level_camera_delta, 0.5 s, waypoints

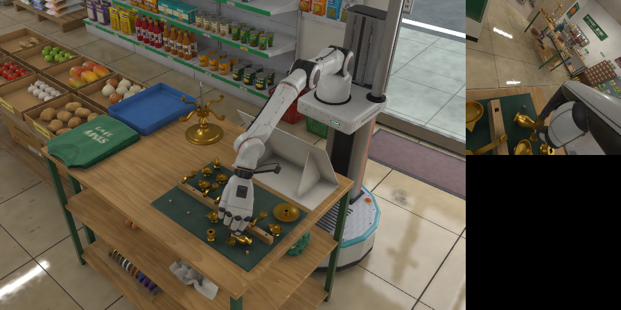R -3 1138 1066, -23 97 1, -7 0 -100, 2, tips 21 48 176, 23 79 178, 9 64 89, -14 60 80, -31 59 73. Base. Camera 2041, -1 61 79, 100 1 0

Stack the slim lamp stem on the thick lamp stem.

R524488498501499500498t501514496i503485495m500499500r500500500l501499500 B500500500
